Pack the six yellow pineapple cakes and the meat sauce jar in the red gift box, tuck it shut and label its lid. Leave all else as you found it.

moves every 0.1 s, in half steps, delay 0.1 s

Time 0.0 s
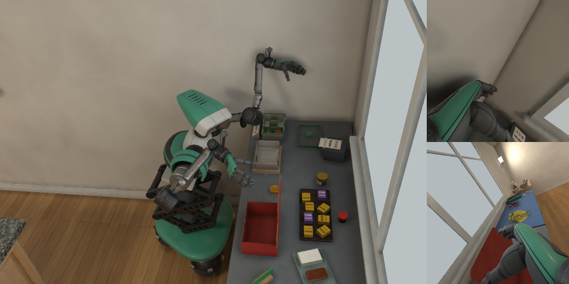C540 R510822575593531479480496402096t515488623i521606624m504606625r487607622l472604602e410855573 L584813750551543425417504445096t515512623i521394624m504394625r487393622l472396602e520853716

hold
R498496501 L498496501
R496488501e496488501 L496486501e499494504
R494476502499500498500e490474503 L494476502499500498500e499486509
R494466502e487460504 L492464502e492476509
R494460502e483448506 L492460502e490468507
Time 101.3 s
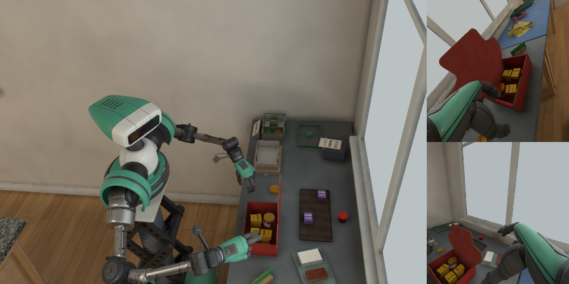C540 R493809477525570566590457512096t515488623i523606624m506606625r490540567l478539560e386821456 L502868597504600494442507581060t515491625i524416625m507416626r490460566l479461559e431845679

R516506518499484465500e517532513
R516506516500488468500e514526512
R513504513500492473500e512520511
R509504510500494479500e509518510
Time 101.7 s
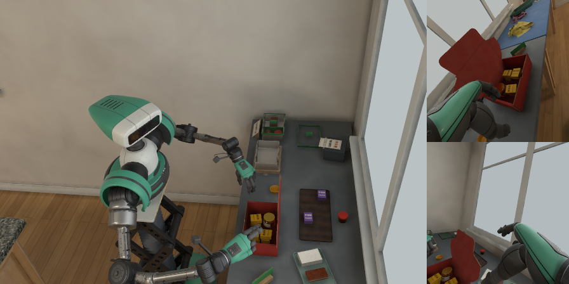C540 R497810481534564569575438521096t515488623i523606624m506606625r490540567l478539560e389826459 L502868597504600494442507581060t515491625i524416625m507416626r490460566l479461559e431845679

R507502508501496485500e509514508
R506502504501498491500e506508504
R503500503501498496500
hold
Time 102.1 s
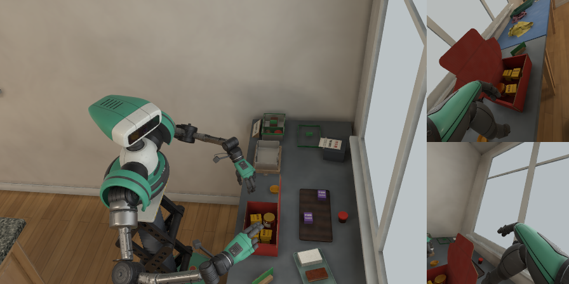C540 R499811482538560570569431522096t515488623i523606624m506606625r490540567l478539560e390828460 L502868597504600494442507581060t515491625i524416625m507416626r490460566l479461559e431845679

hold
hold
R507504510t500505501i500491501m500494500 L518482498496500499500t500496500i500504500m500504500
R516512524t500511501i500486501m500489500 L537462497489500499500
R527520539t500511501i501486500m500488500 L554444497479500499500
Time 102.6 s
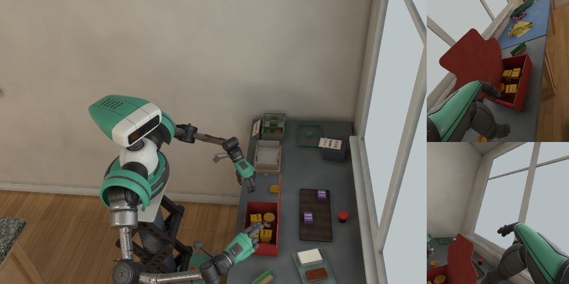C540 R499811483538560571568430523096t515489623i523603625m506605625r490540567l478539560e391828460 L503867597504600493442508581059t515491625i524416625m506416626r490460566l479461559e432845679

R534526548t500513500i501489500m500488500 L556442499468500498500t500497500i500502500m500502500
R539528557t500512500i500489500m500488500 L555442501463498495500t500499500i500501500m500501500
R540528559t500512500i500494500m500488500 L552448504461498496500t500498500i500502500m500502500
R541528560497502499500t500505500i500495500m500495500e530512514 L547450504461498496500t500500499i500499500m500499500
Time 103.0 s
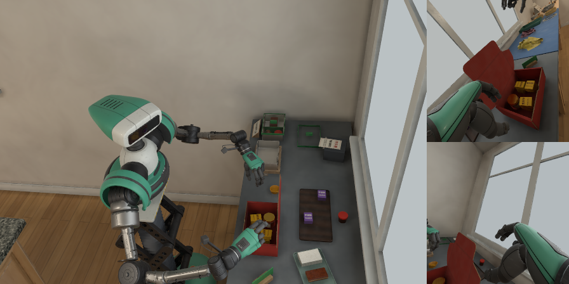C540 R507816493537560571568430523063t515507624i524583625m506587625r490540567l478539560e397833464 L515854595506596471443527577051t515487625i524420625m506420626r490460566l479461559e436846675

R542530560t500504500m500496500 L546454504461498496500i500499500m500499500
R542530558t500504500i500497500r500500499l501500499 L545454502461498496500t500501500i500499500
R540530559500500500500t501515499i499492500m500492499r500500497l501500497 L545456502461500496500
R540530559t500502500i500499500m500498500r500501500l501500500 L546456500461500496500
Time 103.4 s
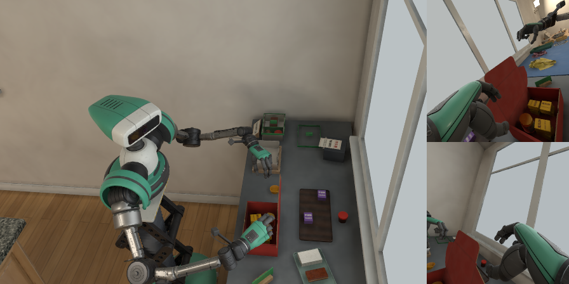C540 R514822503538560570568430523054t515512624i524580625m506581625r490540566l478539560e402835466 L523846595508586449443546568052t515487624i524420625m506420626r490460566l479461559e437848671

R540530559t500497500i500502500m500501500l500500501 L547456497461498496500
R537530555r500500501 L550454492463498497500
R532528548 L553454487465500497500
R522524537 L545470477476500497500
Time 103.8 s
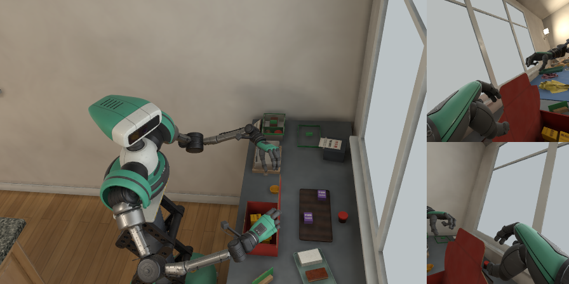C540 R523828516538560570568430523051t515514624i524580625m506580625r490540566l479539560e410839473 L534835593510567426444565552052t515487625i524420625m506420626r490460566l479461559e443850661

R514518525 L532490469487498498500
R506510513 L515500476
Re501496497
R498498501 L498500501500500500500
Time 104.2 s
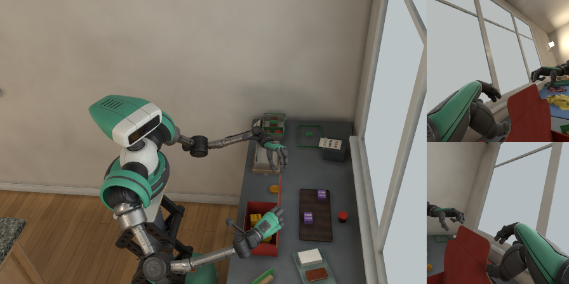C540 R526832521538560570568430522052t515513624i524580625m506580625r490540566l479539560e412840475 L540832588511560421445570545052t515487625i524420625m506419626r490460566l479461559e447850656

hold
hold
R507512517 L502512480
R515526533 L502526461
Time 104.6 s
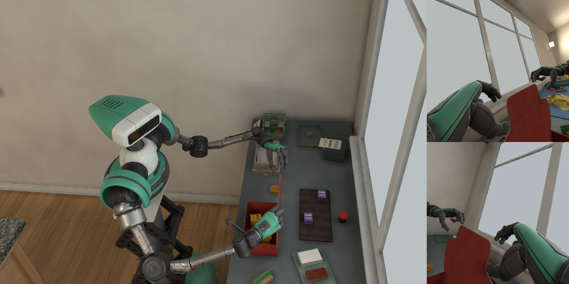C540 R526832521538560570568430522052t515513624i524580625m506580625r490540566l479539560e412840475 L540832588510560420445570545052t515487625i524420625m506419626r490460566l479461559e446850655

R522536548 L504536448
R524536547497500499500t500503500i500498500m500497500 L504536448t500497500i500503500m500503500
R521534546496498495500t500507500i500497500l500500499 L503532451501502496500t500492499i500504500m500504499
R516526537497496490500t500503500i500498500m500498500l501500500 L504528459499502490500t500498500i500502500m500502500
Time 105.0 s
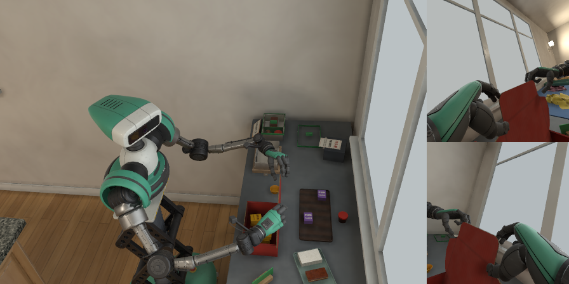C540 R531839530539560570568430523049t515515624i524579625m506579625r490540566l479539560e416843481 L540839578510560420445570545049t515486625i524421625m506421626r490460566l479461559e447852649

R507516523496494482500t500505500i500498500m500498500 L500518475498504482500t500495500i500503500m500503500
R501506510494492475500t500499500i500499500m500499500 L499508490498506473500t500501500i500501500m500501500
R494500502494492468500 L496500501496508470500
R492498502496490468500 L492498502494510468500
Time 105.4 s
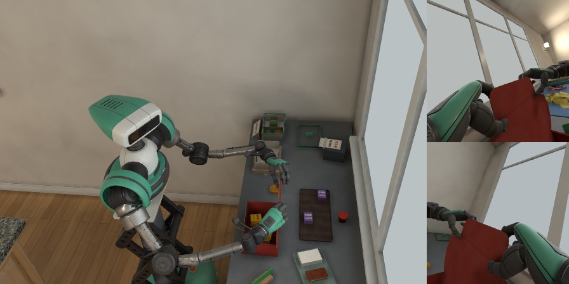C540 R532841533544557570556422528044t515518624i524577625m506577625r490540566l479539560e418847487 L541842574516557419457578546043t516482624i524424625m506424625r490460566l479461559e446853644

R490500503496490470500 L490500503492508469500t499501500
R490500503496492470500i500499500 L490500503492508469500
R490500503496492468500 L490502503492508469500t497500500e498502494
R490502503496492468500t499501500 L490502503494508468500e503498503
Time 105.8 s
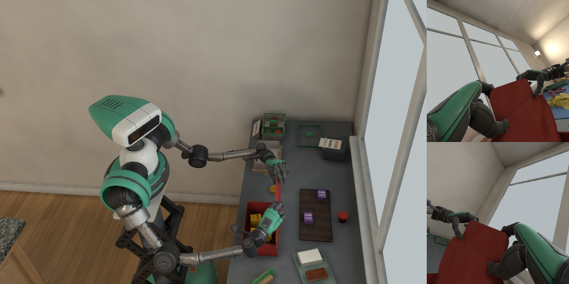C540 R531841534551548571537413533045t516516624i523577625m506577625r490540566l479539560e418851493 L539841574522548415478587544045t517483624i524423625m506424625r490460566l479461559e445854641

R490502503496492468500 L492502502494506468500e504498499
R490504503496492468500t498501500i501500500m500501500 L492504502494506468500t496501500i500499500m500499500e503498491
R492504502496494468500t497500500 L492504502493506466500t495501500e506496494
R492506502495494466500t497501500 L492506502493506466500t494501500e509494501
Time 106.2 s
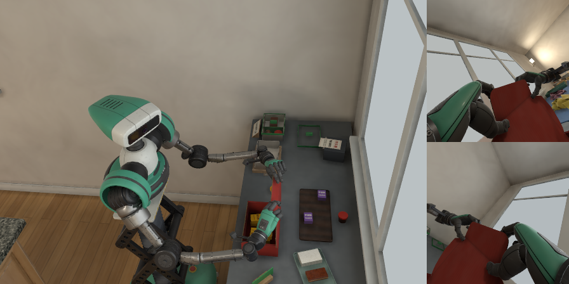C540 R529841534557540572517409537046t517516625i523577625m506577625r490540566l479539560e419852496 L537841574527540412496591541045t518483624i524423625m506423625r490460566l479461559e446854641

R492506502495494466500t496501500 L492508502493506466500e508494499
R492508502496494468500t496498500i500503500m500502500 L492510502493504466500t494503500i500498500m500497500e510494497
R492510502498496467500t497497500 L492510502491504467500t495505500e508494491
R492514502498498467500t497497499i500503500m500502500 L492514502490502470500t495506500i501498500e508494487
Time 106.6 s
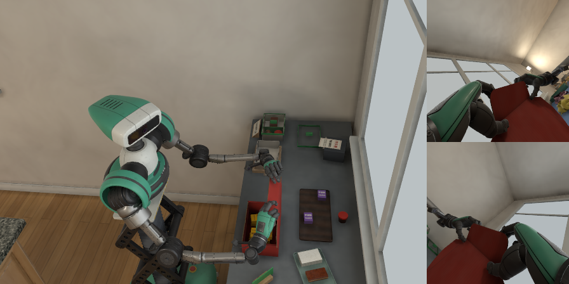C540 R527842534563527573493409540048t515516625i524579625m506579625r490540566l479539560e421853501 L535842575532527409521591535046t516483624i523421625m506421625r490460566l479461559e447853641

R490518503500498466500t497494499i501504500m500503500 L492520501488502470500t495509500i501496500m500497500e509494482
R490520503500498468500m500502500 L492524501488500468500i501498500m500499500
R490528503502500468500t498492500i501504500m500503500 L490530501488500468500t496511499i501496500m500497500
R492530501503500470500 L492532501488500470500t496511499i501498500
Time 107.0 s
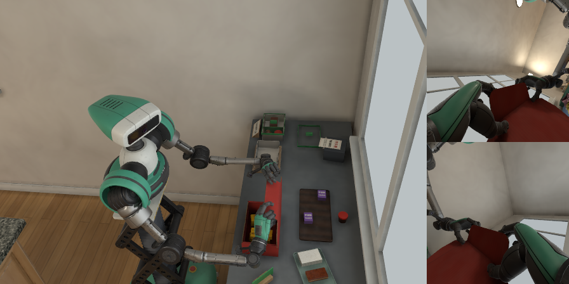C540 R525845535566514573474412540054t513513624i524583625m506581625r490540566l479539560e423853503 L534845575535514408538588528052t514485625i523417625m506419625r490460566l479461559e448852638

R494534500500498473500t500494500 L494538500492502475500
R496536499495496478500t501500500i499500500m500499500 L496540501497504478500t499502500m500501500
R497536499493498483500t502512500i499495500m500495500r500500499l500500499 L498538501501502483500t501491500i500505500m500504500r500500499l500500499
R500530500493498490500t502517499i499492500m500493499r500500498l500500498 L500532500505502488500t502486499i500508500m500506499r500500498l500500498
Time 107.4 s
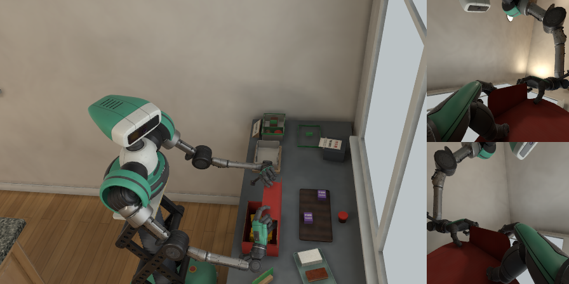C540 R524852535567501574456420540061t514509624i524586625m506582625r490540566l479539560e428849506 L532852576536501407555581522058t514489624i524412625m507417625r490460566l479461559e453848634

R502510499501500502500t501510500i500494500m500497500l500500499 L499512498501502502500t501493500i500507500m500503500r500500499l500500499
R502486499509500514500t500497500i500498500m500503500r500501500 L501488502497500516500t501504500i500503500m500498500r500500501
R503470495515504527500t500484501i500506500m500511501r500500502l500500501 L504472505497498528500t500515501i500496500m500490501l500500501
R501464489515506533500t500485501i500507500e455532491 L506466513497494535500t500514500m500490500
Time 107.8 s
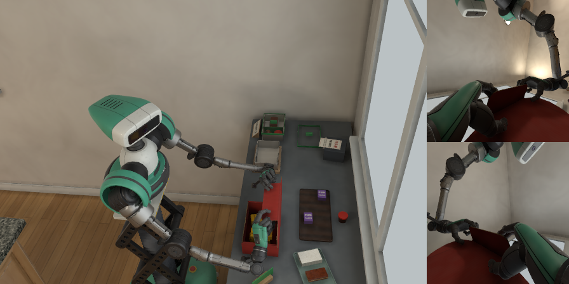C540 R524852535567501574459417539048t515518624i524582626m506580625r490540565l479539558e426851506 L532853576536501407552583521050t515483624i524415625m507420625r490460565l479461558e451850635

R500468481514508537500t500490500i500506500m500507500l500500501e451530484 L507466521498492539500t500509500i500497500l500500501
R498474473514508536500i500502500 L505472528500494540500
R484482457511506526500 L499482549501496529500
R470490438504504513500t500497500i500502500m500502500 L493490570501496515500t500502500i500499500m500498500
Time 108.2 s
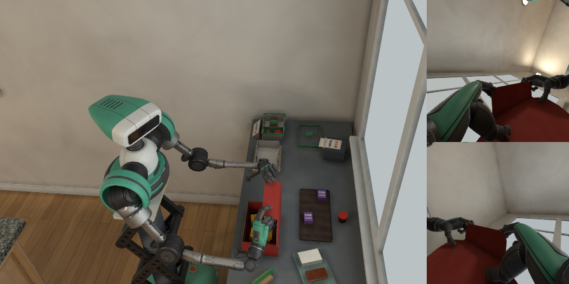C540 R524847531569510572480408533068t515506624i524589626m506589625r490540566l479539559e419855504 L534848579538510408531592523069t515494624i524410625m507411625r490460566l479461559e445855638

R460496427497502503500t500493500i500506500m500506500 L487496582503498501500t500507500i500495500m500494500e479508551
R458500428492500496500 L482500580506500494500i500495500e485500551
R463506451482500489500 L481504559516500484500e489498544
R473508475472500484500 L481508531522500476500e491496532
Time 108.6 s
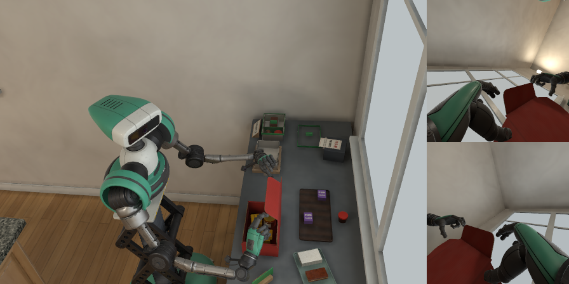C540 R517846518570515570486407534079t515500624i524594626m506594625r490540566l479539560e411857497 L532847594539514409526593526079t515500624i524406625m507406625r490460566l479461559e440857647

R484512490465500482500 L488510514526500471500
R495510491462500481500 L495510510528500470500
R501510491462500481500 L502508508528500470500
R503508491464500480500 L506508506528500470500
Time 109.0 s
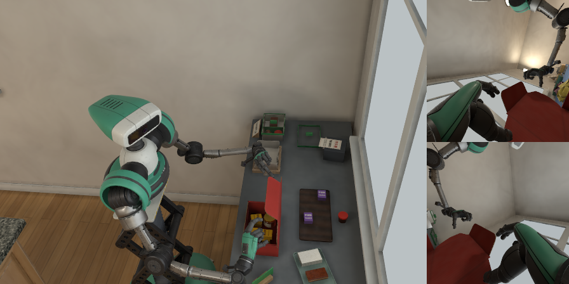C540 R513849514573523565474421556081t515499624i524595626m506595625r490540566l479539560e410855491 L529849599544523413544579543081t515502624i524405625m507405625r490460566l479461559e440855653

R503508491464500480500 L508508506527500468500
R504508492464500480500 L506508504527500468500
R503510495464500480500e499486477 L503508503528500470500
R501510497465500482500 L503506503528498470500
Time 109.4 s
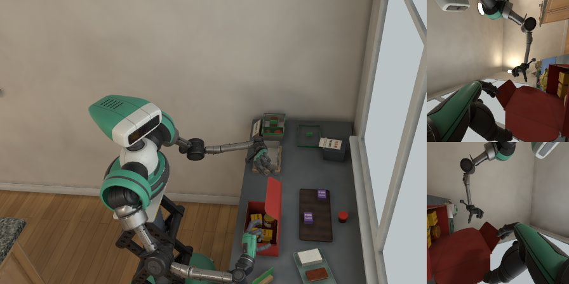C540 R514851512576528558465442573081t515499624i524595626m506595625r490540566l479539560e410852488 L531851600550528418559558556081t515502624i524405625m507405625r490460566l479461559e442853656

R501508496465500482500 L503508503526498471500
R503508497464500480500 L504510501526500471500
R505510496462502481500 L506510500526500471500
R506510498462502481500 L506510500528500470500
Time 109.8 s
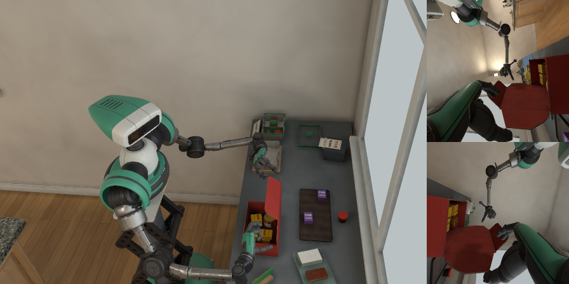C540 R515853511580531551459467585081t515499624i524595626m506595625r490540566l479539560e409850484 L532854601557532424568533565081t515502624i524405625m507405625r490460566l479461559e442852659

R506512498464500480500 L506512500528500470500
R508512499467500481500 L510512497526500471500
R517514507477500488500 L517512486519500479500
R525512513487500494500 L520512479509500489500
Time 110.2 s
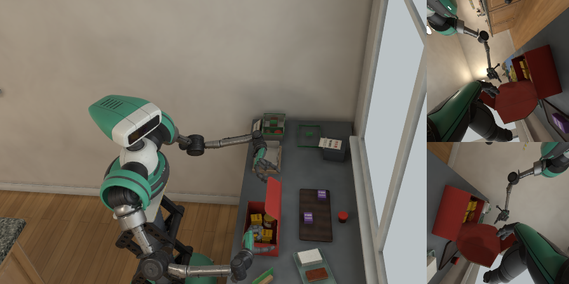C540 R516855511585532543457491590081t515499624i524595626m506595625r490540566l479539560e408850483 L534856601563532429572509569081t515502624i524405625m507405625r490460566l479461559e442851661

R523508512 L515508482503500497500
L508504491
hold
hold
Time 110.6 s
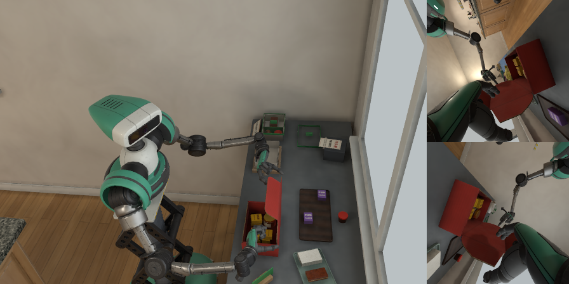C540 R520857513585532541457498590081t515499624i524595626m506595625r490540566l479539560e411849484 L537857598565532431573502569081t515502624i524405625m507405625r490460566l479461559e444850659

hold
hold
R516504510 L512504484500498500500
R534506521499500498500 L523506467499498498500
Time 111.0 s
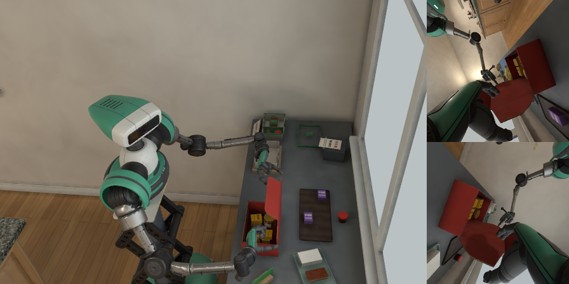C540 R520857513585532541457497590081t515499624i524595626m506595625r490540566l479539560e412849485 L537857598565532431572502569081t515502624i524405625m507405625r490460566l479461559e444850658

R545508528 L530508457
R545510528499504496500t500502500i500498500m500498500 L530508457499498498500t500498500i500502500m500502500
R530508522499512496500t500506501m500497500r500500499 L521508466499490496500t500494500i500503500m500503500
R513506515501522496500t500502500i500499500m500498500r500501500 L508504479497482497500t500497500i500502500
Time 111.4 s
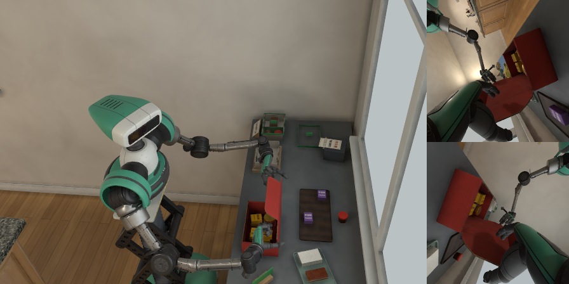C540 R528859517586530541458498591081t515499624i524594626m506595625r490540566l479539560e418848488 L542859590566531431572502570081t515501624i524405625m507405625r490460566l479461559e448849653

R495502510501530496500t500504500i500499500m500498500 L494502489497472497500t500495500i500503500m500503500
R486500509501534496500t500513500i500494500m500494499r500500498l500500498 L486500496497466497500t499500500i500502500m500501500e446534515
R483500507501534496500t500502500i500499500m500498500r499500500l501500500 L483500499499464496500t500501500i500501500
R483500507503534495500t500508500i500496500m500495500r500500498l500500499e441524500 L484500501499464496500t500499500i500502500m500502500
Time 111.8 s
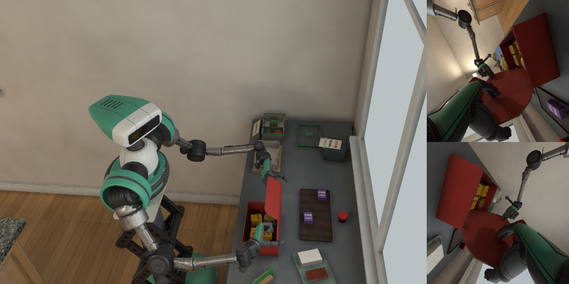C540 R529860519593528524475499597070t515506625i524591626m506590625r490540566l479539559e411853490 L543860588577529443559502581072t515496624i524409625m507409625r490460566l479461559e441854653

R484502509501536497500t500496500i500499500m500500501r500500501l500500501e446522501 L483500499499464498500t500494500i500503500m500503500
R485500511501536497500 L485500499497466499500t501486500i500506500m500507500r500499498l500500498
R485500513501536497500t500496499m500501500 L484500497497466499500t501481499i499508500m500509499r500500497
R487498513501532497500 L484500495499466498500t501488500i500504500m499505500l501500497
